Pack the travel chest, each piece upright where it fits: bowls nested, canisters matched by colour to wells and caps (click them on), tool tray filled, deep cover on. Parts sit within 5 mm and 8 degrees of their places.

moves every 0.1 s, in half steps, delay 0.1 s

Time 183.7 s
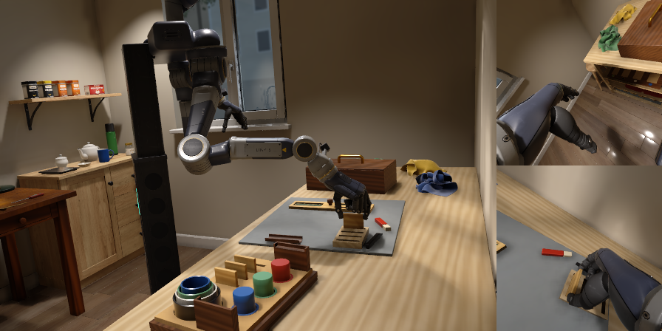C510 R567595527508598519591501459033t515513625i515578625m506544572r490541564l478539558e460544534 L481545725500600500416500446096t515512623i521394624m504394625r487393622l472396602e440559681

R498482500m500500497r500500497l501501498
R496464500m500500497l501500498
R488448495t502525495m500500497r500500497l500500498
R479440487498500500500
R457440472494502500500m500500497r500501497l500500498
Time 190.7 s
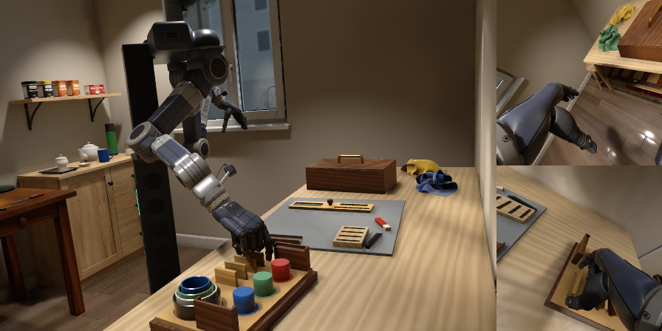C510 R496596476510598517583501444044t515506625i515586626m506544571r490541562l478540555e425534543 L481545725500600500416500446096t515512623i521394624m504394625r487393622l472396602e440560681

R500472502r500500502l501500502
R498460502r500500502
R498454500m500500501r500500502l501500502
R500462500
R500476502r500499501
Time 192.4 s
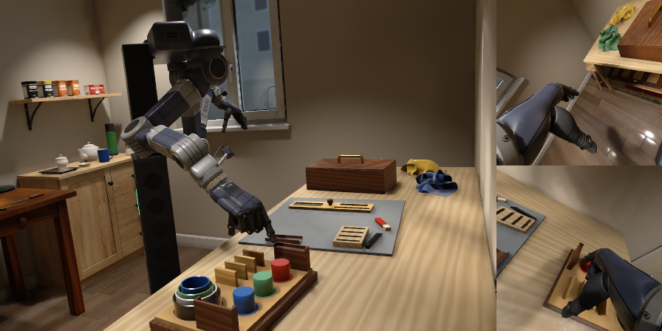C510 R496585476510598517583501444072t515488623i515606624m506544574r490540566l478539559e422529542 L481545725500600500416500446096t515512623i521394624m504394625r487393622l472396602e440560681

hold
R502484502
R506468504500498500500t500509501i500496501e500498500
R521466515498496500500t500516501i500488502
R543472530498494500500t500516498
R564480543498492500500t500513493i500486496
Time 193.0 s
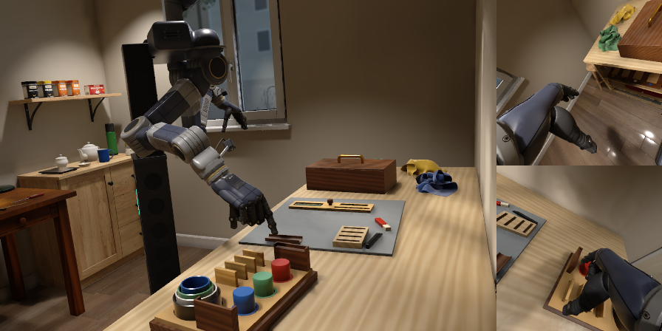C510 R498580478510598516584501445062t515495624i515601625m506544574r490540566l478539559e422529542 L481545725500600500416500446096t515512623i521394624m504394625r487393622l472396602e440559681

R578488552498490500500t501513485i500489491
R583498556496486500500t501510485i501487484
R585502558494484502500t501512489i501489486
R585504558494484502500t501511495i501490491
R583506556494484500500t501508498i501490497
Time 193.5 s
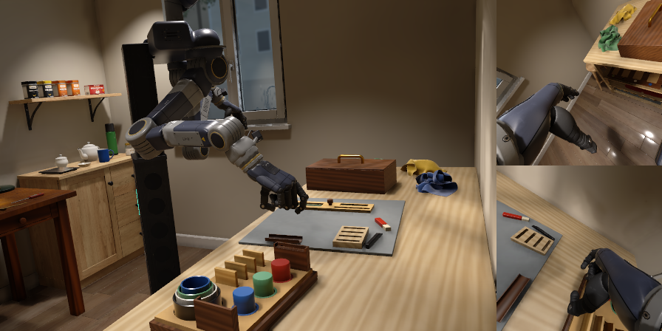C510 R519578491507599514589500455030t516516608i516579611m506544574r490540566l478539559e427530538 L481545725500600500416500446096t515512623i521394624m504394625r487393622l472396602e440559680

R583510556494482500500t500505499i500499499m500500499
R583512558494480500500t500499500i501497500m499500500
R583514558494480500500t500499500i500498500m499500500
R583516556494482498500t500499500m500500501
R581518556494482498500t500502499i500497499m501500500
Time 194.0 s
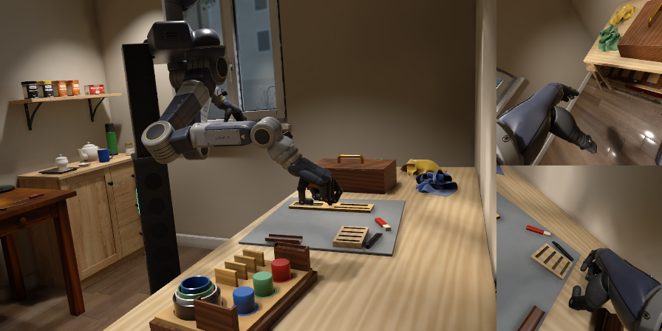C510 R543581507504599510596498472019t517523606i517571608m506544574r490540566l478539559e441533530 L481545725500600500416500446096t515512623i521394624m504394625r487393622l472396602e440559681

R579518556492480498500t500508498i501493497m501500497r500500498l501501498
R581520556492482498500t500501500i500498499m500500499r501500500l501500500
R579522554494482498500i500501501m500500501r500500501
R579526554494482498500m500500502r500500501l500500501
R577528554494484498500
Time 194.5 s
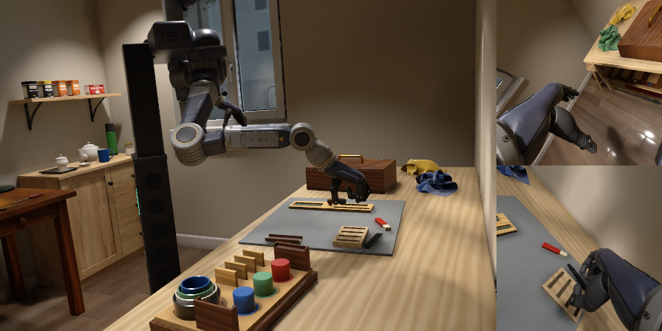C510 R566587522504600505599496490014t517526606i517567607m506543573r490540566l479539559e460536524 L481545725500600500416500446096t515512623i521394624m504394625r487393622l472396602e440559681

R576532552496486498500
R572536548496488498500
R558538539496492496500
R543536528496494496500
R523530517
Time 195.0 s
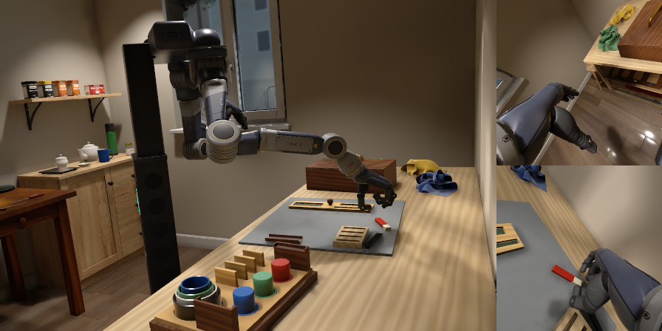C510 R587597535505600501600495503016t517525606i517569608m506543574r490540566l479539559e482536525 L481545725500600500416500446096t515512623i521394624m504394625r487393622l472396602e439559680

R510522506
R500512502
hold
hold
hold
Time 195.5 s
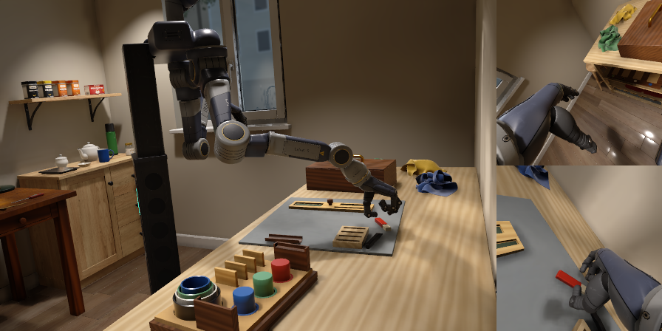C510 R591603538506600500600494504016t517525606i517569608m506543574r490540566l479539559e486537527 L481545725500600500416500446096t515512623i521394624m504394625r487393622l472396602e439559680

R498498500500498500500
R498500500
R498510500
R498520500t501503500i500497500
R498522500t500502500i500498499m500500499
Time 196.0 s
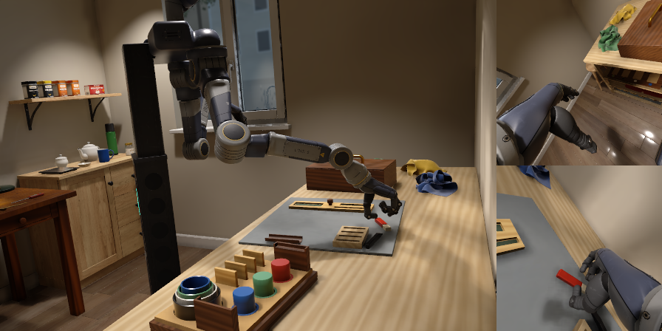C510 R591604538506600500600494505016t517525606i517569608m506543574r490540566l479539559e486537527 L481545725500600500416500446096t515512623i521394624m504394625r487393622l472396602e439559680

R496520500t500503500i500497500m499500500
R498512500t501504500i501495500
R498504500m500500501
R498500500i501495500
R498500500t500502500i500495500
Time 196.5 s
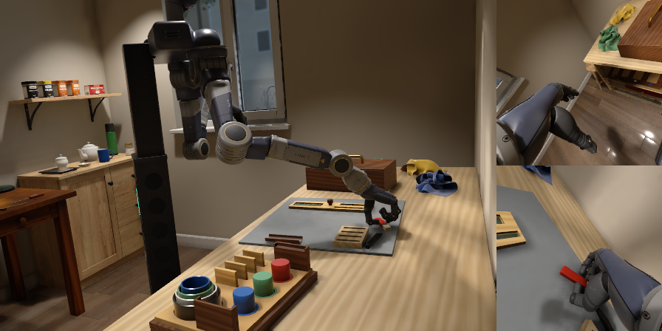C510 R591608537506600501600494505008t518530606i518563608m506543574r490540566l479539559e487538528 L481545725500600500416500446096t515512623i521394624m504394625r487393622l472396602e439559680

Rt499502500i500495500
Rt500499500i500499500
Rt500501499i500498498m500500498r500500499l500500499
Rt501504498i501496497m500500497r500500497l501500497
hold
Rt500505498i501495498m500500497r500500497
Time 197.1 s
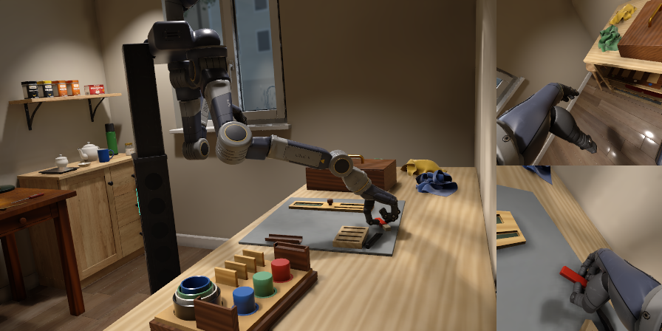C510 R591609537506600500600494505006t518531606i518560607m506543573r490540565l479539558e487538528 L481545725500600500416500446096t515512623i521394624m504394625r487393622l472396602e439559680

Ri501494498m500500497r500500497l501500498
R496498502m500500497l500500498
Rm500500497r500500497l500500498
Rm500500497r500500497l500500498
R498498500
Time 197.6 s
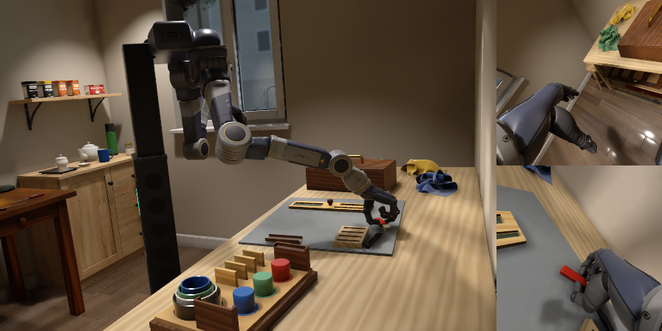C510 R590609537506600500600494505005t518532606i518561608m506543569r490540561l479539555e487538528 L481545725500600500416500446096t515512623i521394624m504394625r487393622l472396602e439559680

Rm500500497r500501497l500501498
Re500510510
Re495524524
Rm500501498r500501499l500501499e494530532
Re496528534
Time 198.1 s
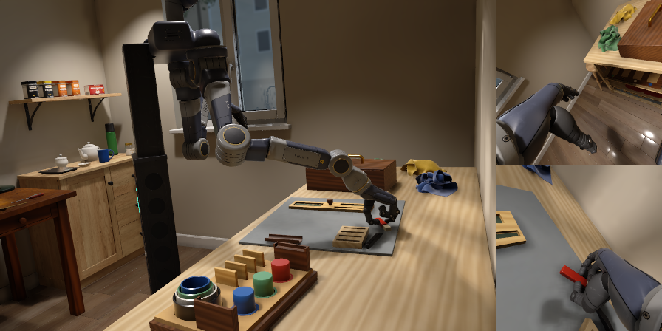C510 R590608537506600500600494505005t518532606i518561608m506544565r490541557l479540552e486540530 L481545725500600500416500446096t515512623i521394624m504394625r487393622l472396602e440559681

Re498526534
Rm500501499r499501499l500501499e498526534
Re500522534
R492490508498498500500
R483480517498496500500e484502497
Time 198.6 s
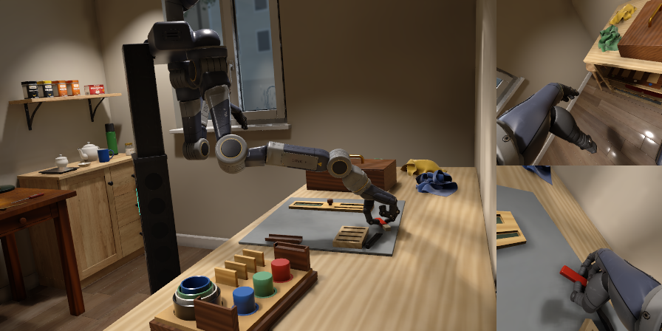C510 R590608537506600501600494505006t518532606i518561608m506545563r490542556l478542551e485547540 L481545725500600500416500446096t515512623i521394624m504394625r487393622l472396602e440560681

R470472537500494500500
R455472558500490500500
R444476573500486500500
R438478581498484500500
R436478585498484500500e447530567
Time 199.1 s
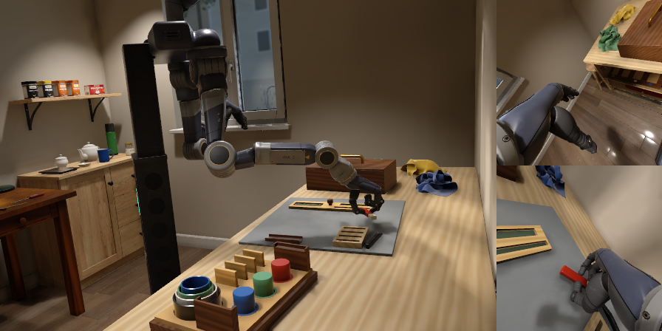C510 R581602550506600500599494513006t518532606i518561608m506545563r490542556l478542551e475552545 L481545725500600500416500446096t515512623i521394624m504394625r487393622l472396602e440560681

R436480583500482502500e452528582
R444486571500482502500
R457488558500484502500e472514575
R465488550498486500500e476504535
R463488556498484500500
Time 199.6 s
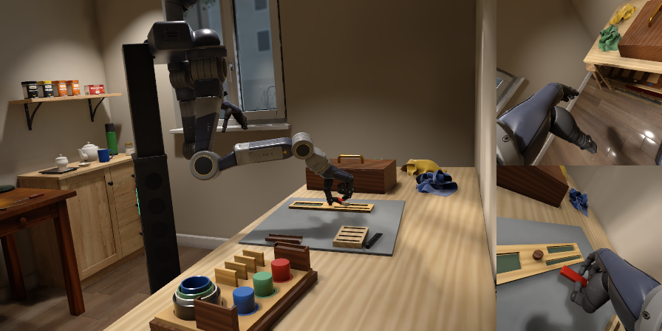C510 R566597570506600500596494528006t518532606i518561608m506545563r490542556l478542551e463558566 L481545725500600500416500446096t515512623i521394624m504394625r487393622l472396602e440559681

R453488570498476500500
R448484582500470500500
R458484578500468500500
R475484565498464500500
R496486548498464500500
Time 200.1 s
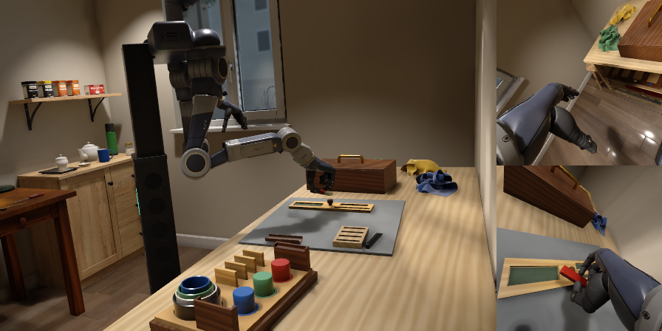C510 R555594589507600499586494550006t518532606i518561608m506545563r490542556l478542551e456555556 L481545725500600500416500446096t515512623i521394624m504394625r487393622l472396602e440559681

R515488531498466500500
R525490513498472500500
R522498503500478500500
R522502501500480500500e552504665
R536500496500478498500e585484652
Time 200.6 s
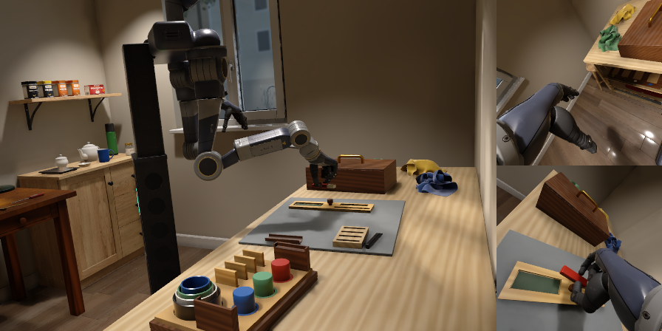C510 R559591597508600500568495573006t518532606i518561608m506545563r490542556l478542551e465559577 L481545725500600500416500446096t515512623i521394624m504394625r487393622l472396602e440560681

R559494483498476496500e614468618
R563498481498476498500e615464568
R567514473498478498500e605470521
R570526467498478498500
R552534470498484498500
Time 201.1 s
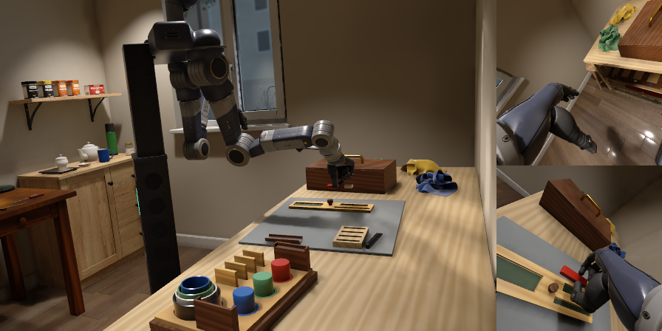C510 R574593594509600501551494586006t518532606i518561608m506545563r490542556l478542551e492552602 L481545725500600500416500446096t515512623i521394624m504394625r487393622l472396602e440560681

R527538479498492498500
R508536490
R500528496
R498516498
R498504500500500498500
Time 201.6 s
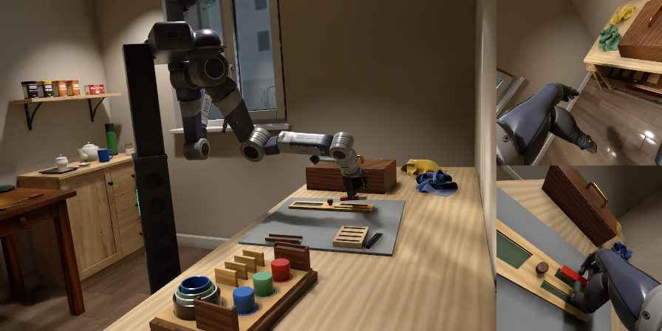C510 R582602589509600501543495590006t518532606i518561608m506545563r490542556l478542551e503549599 L481545725500600500416500446096t515512623i521394624m504394625r487393622l472396602e440560681

hold
hold
hold
R498504498
R498508496500500502500
R500508498
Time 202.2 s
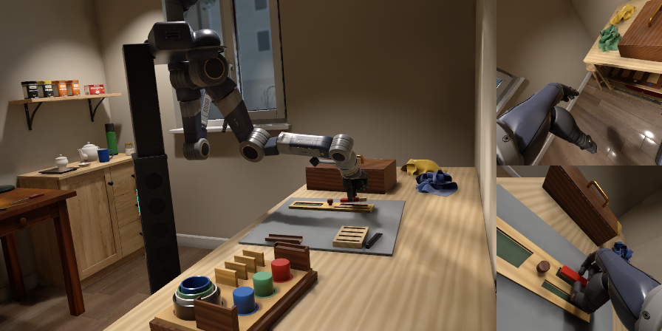C510 R582604589510599501543494590006t518532606i518561608m506545563r490542556l478542551e502550599 L481545725500600500416500446096t515512623i521394624m504394625r487393622l472396602e440560681

R500506500
R496506500502502500500
R494506500502502502500
R496506500502500506500
R500504500504500508500
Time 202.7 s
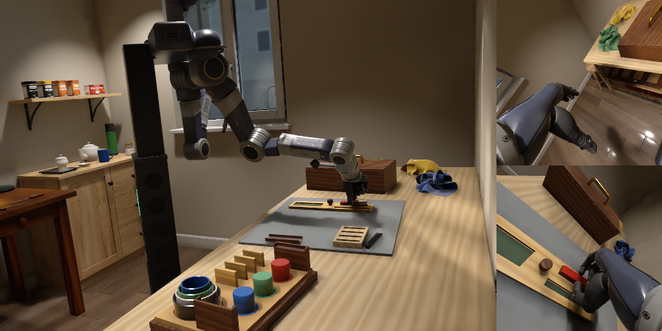C510 R581606589508600502544495590006t518532606i518561608m506545563r490542556l478542551e503550598 L481545725500600500416500446096t515512623i521394624m504394625r487393622l472396602e440560681

R500504498504500508500
R502504498504500506500
R500502498504500504500
R498500500
hold
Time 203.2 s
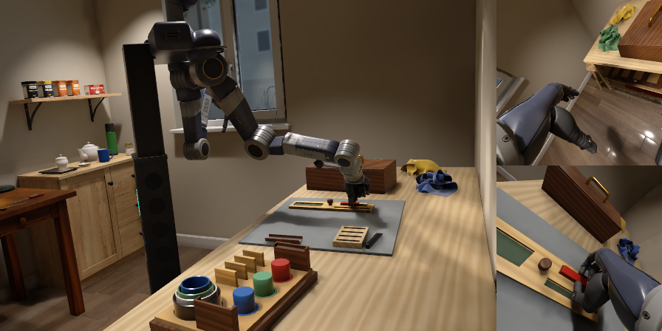C510 R582607589502600505544494589006t518532606i518561608m506545563r490542556l478542551e507548597 L481545725500600500416500446096t515512623i521394624m504394625r487393622l472396602e440560681

R498500500
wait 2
Rt500502499i501496498
Rt500501500i500499500
Rt500499500i500501500
Rt500497500i500503500
Rt500495501i500504500
Rt500494501i499506500m500499502r500499501l500499501
Rt499497500m500499505r500497503
Rm500499506r500499506l501498505
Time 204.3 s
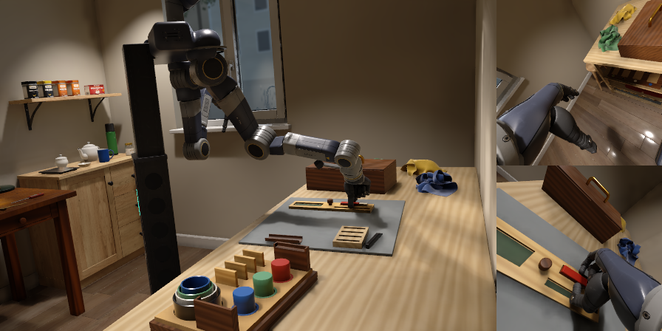C510 R582607589502600506544494589012t518528607i518565608m506545563r490542556l478542551e507548597 L481545725500600500416500446096t515512623i521394624m504394625r487393622l472396602e440560681

R498494500m500500506r500499505l501499504
R498478500m500500506l501499506
R496462496t499494500i499506499m500499505r500500502
R489452489t498491501i499509499r500500502l500499504
R475452477t499491501m500500502r500500502l500500502e496500506
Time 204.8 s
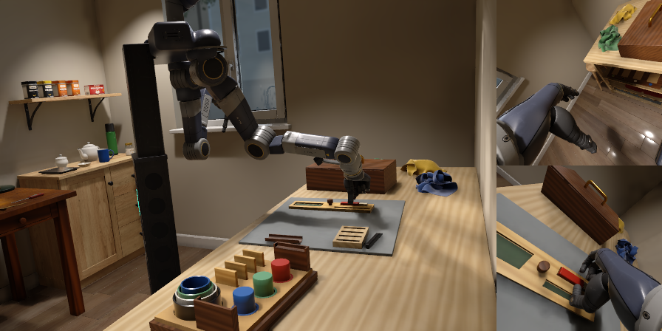C510 R581603588502600505544494589016t517525607i517569608m506544572r490540562l479539557e507548597 L481545725500600500416500446096t515512623i521394624m504394625r487393622l472396602e440560681

R454460456t499495500r500500502
R437470437500498502500t500498499r500500502
R430480426
R426486424498498500500
R424490424e485512477
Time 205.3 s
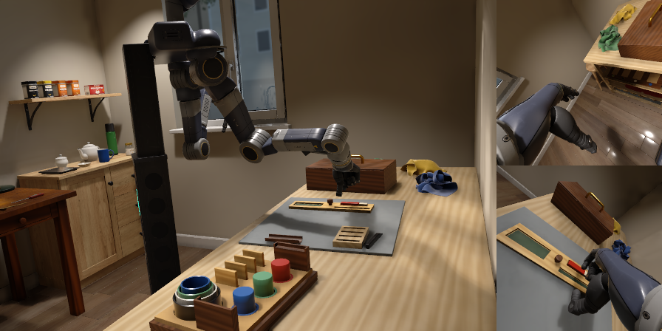C510 R568593575502600505544495590029t516517607i516577607m506544574r490540565l478539559e502551595 L481545725500600500416500446096t515512623i521394624m504394625r487393622l472396602e440560681

R424494424
R426496424500498502500
R431500429
R445500439e478512459
R456500452498500500500e453520446
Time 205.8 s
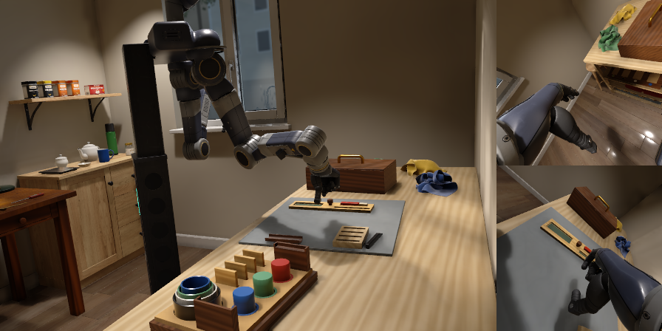C510 R548592554502600504542495590029t516517607i516577607m506544574r490540566l478539559e498554587 L481545725500600500416500446096t515512623i521394624m504394625r487393622l472396602e440560681

R458504458e441522443
R458504462500498502500e447516447
R458506462e454508454
R460506462e458504460
R460506460e460502462
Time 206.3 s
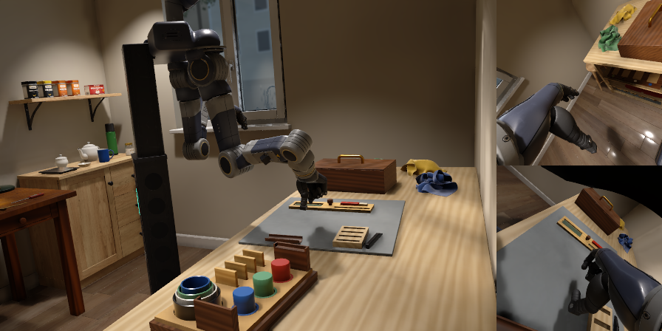C510 R536592542501600504542496591029t516517607i516577607m506544574r490540566l478539559e485558573 L481545725500600500416500446096t515512623i521394624m504394625r487393622l472396602e440560681

R454508456498500500500e462500464
R448514449e464498464
R449516447e470498466
R450522452e479496473
R454528456500498500500
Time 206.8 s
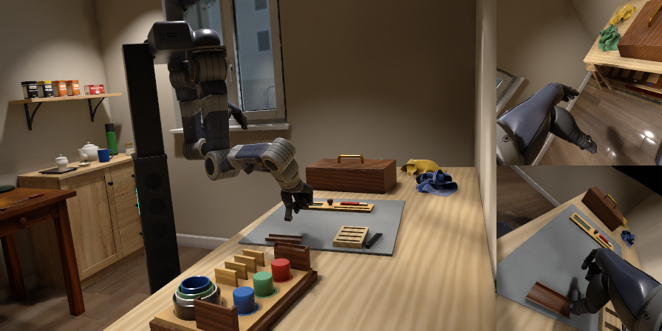C510 R524596530501600503542497591029t516517607i516577607m506544574r490540566l478539559e475558563 L481545725500600500416500446096t515512623i521394624m504394625r487393622l472396602e440560681

R469528470
R485522485498500500500
R492512496
hold
hold
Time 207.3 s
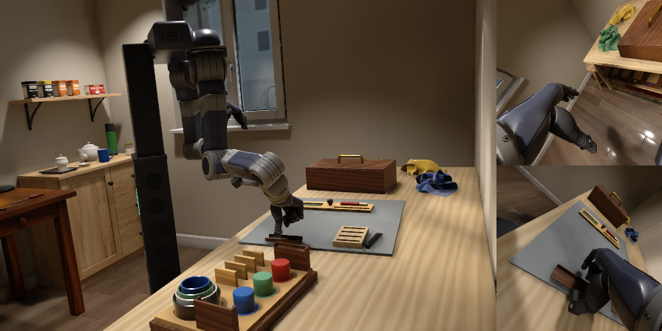C510 R517602523501600503541497591029t516517607i516577607m506544574r490540566l478539559e473557560 L481545725500600500416500446096t515512623i521394624m504394625r487393622l472396602e440559681

hold
R500510500
R500522502t501503500i500497500
R500524502t500502500i500498500
R498522500500500500500i500497500
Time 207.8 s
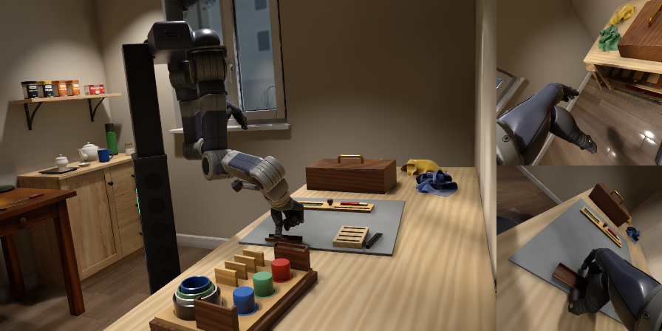C510 R517606523501600503541497591027t516518607i516576607m506544574r490540566l478539559e473557561 L481545725500600500416500446096t515512623i521394624m504394625r487393622l472396602e440559681

R498514500t501504500i501495500
Rt501504500
R498500500i501495500
R498502500t500502500i500495500
Ri500495500
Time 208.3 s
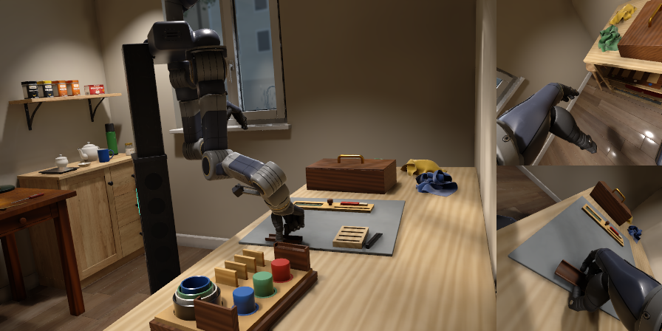C510 R517608523501600503541497591019t517522607i517570607m506544574r490540566l478539559e473557561 L481545725500600500416500446096t515512623i521394624m504394625r487393622l472396602e440559681

Rt500498500i500499500
Rt500501499i500498499m500500499r500500499l501500499
Rt500504498i500497498m500500497r500500497l501500497
R498496502
R500486508t501505499i501494499m500500497r500500497
